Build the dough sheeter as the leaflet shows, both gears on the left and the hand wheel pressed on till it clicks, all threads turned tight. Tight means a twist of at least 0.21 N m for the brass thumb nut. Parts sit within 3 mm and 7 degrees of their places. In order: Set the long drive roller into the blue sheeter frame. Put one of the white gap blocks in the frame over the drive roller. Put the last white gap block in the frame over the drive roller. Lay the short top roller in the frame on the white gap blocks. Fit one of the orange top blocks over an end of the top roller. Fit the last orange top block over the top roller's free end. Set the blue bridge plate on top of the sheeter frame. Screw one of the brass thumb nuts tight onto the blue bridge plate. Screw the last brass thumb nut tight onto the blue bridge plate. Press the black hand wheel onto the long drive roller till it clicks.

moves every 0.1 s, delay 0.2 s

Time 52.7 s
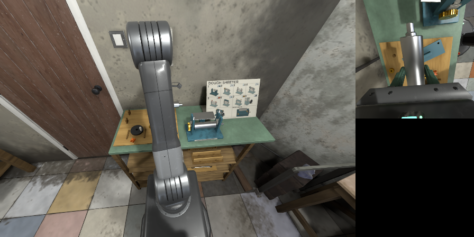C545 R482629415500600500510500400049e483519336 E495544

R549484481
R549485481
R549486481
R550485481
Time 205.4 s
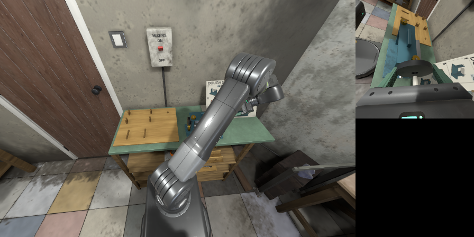C544 R575627398425561525489452587089e550543341 E495544

R511547499501499503500
R509540499500499502500
R506532499500499501500
R503523499
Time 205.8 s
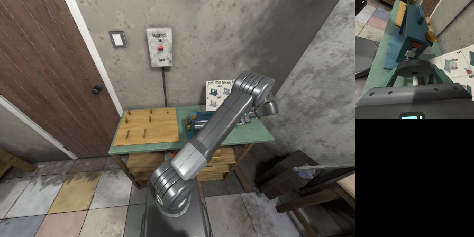C544 R581648398421556524490450586089e561558347 E495544

R501514499
R499506499
hold
hold
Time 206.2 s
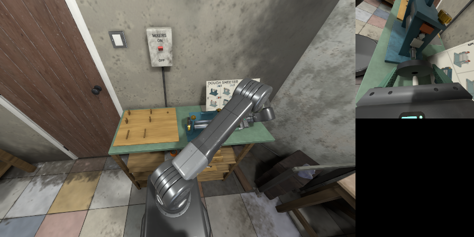C544 R582655398421556523490450586089e563563349 E495544

hold
hold
hold
R498499499
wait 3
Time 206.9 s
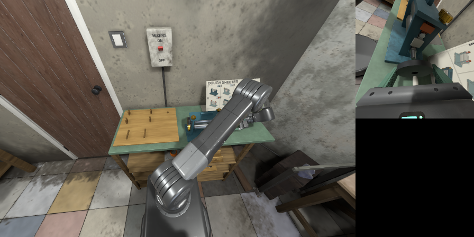C544 R581655398421556523490450586089e563563349 E495544

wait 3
R498499499500500501500
R495499498
R494499498
R494498498
R494499498
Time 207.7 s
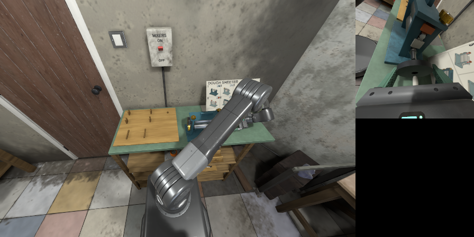C544 R580655398420555523491450586089e563563349 E495544

R493499498
R493499498
R494499498
R494499498
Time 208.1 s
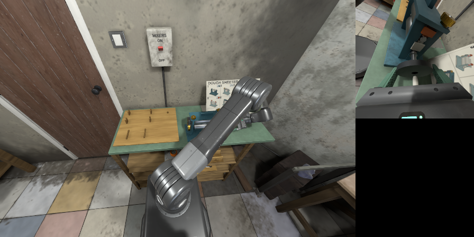C544 R577655398420555523491450586089e562561349 E495544

R494499499
R493499499
R493499499
R493499499
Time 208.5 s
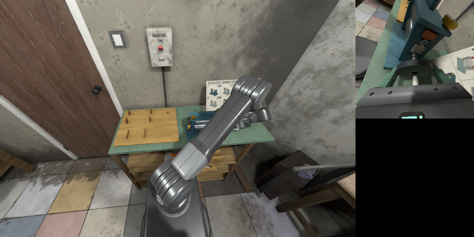C544 R575655397420555523491450586089e561560349 E495544

R493499499
R493499499
R494499499
R494499499
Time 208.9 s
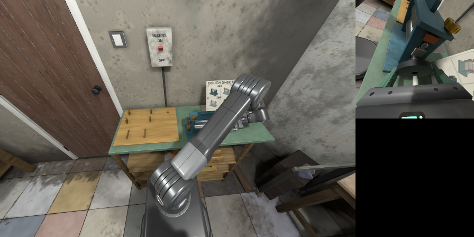C544 R572655397420555523490450586089e559558349 E495544

R494499498
R493499498
hold
hold
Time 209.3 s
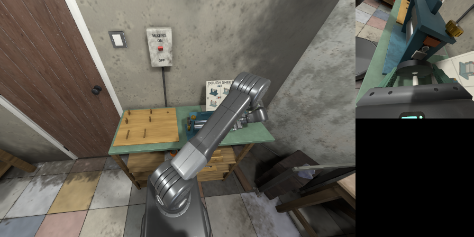C544 R571655397420556523490450586089e558557349 E495544

R496499499
R498499499
R499499500
R501499500
R502499500
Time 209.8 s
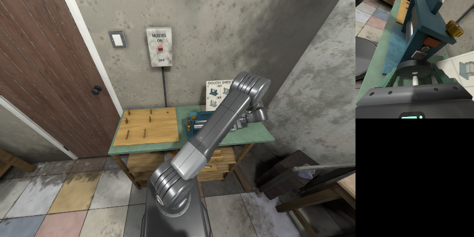C544 R571655397420556523490450586089e558557349 E495544

R503499500
R503499500
hold
hold
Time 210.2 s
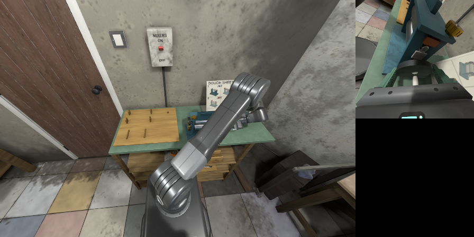C544 R572655397420555523490450586089e559558349 E495544

R501499499
R499500499500500500521
hold
hold
hold
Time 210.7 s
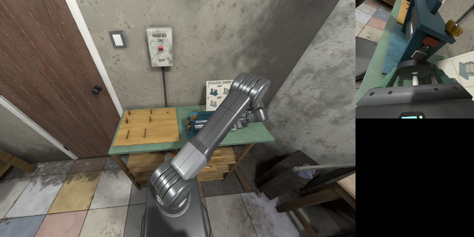C544 R571655397420555523490450586089e559558349 E495544

hold
hold
R500498498
R503492496
R507486493
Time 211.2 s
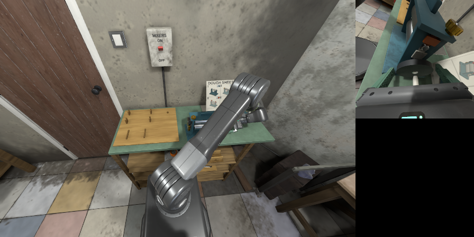C544 R571655397420555523490450586110e559558349 E495544

R511479489
R515473486501501499500
R519469483501503496500
R520468483501504493500
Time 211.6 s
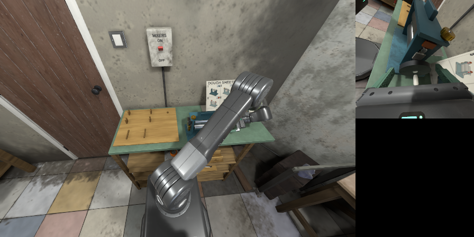C544 R575649394420556523490450586110e559554344 E495544

R518471485501504493500
R515475487501503494500
R511482491500502496500
R507489494500501497500
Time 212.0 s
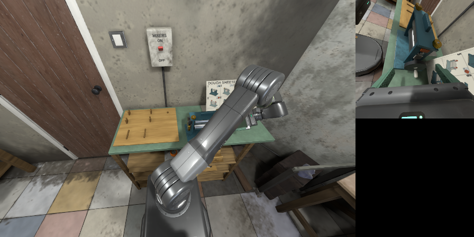C544 R584636387427562528491450586110e556545336 E495544

R503494497
hold
hold
hold
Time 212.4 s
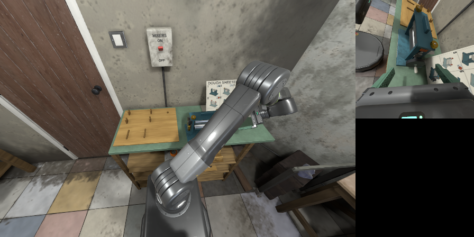C544 R587631385430565530490450586110e555543334 E495544

hold
hold
hold
hold
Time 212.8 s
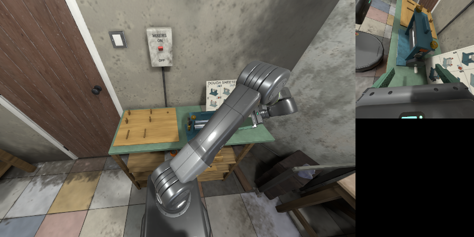C544 R587631385430565529490450586110e555543335 E495544

hold
hold
hold
hold
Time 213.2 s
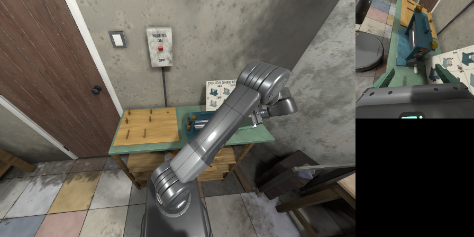C544 R587631385430565529490450586110e555543335 E495544

done
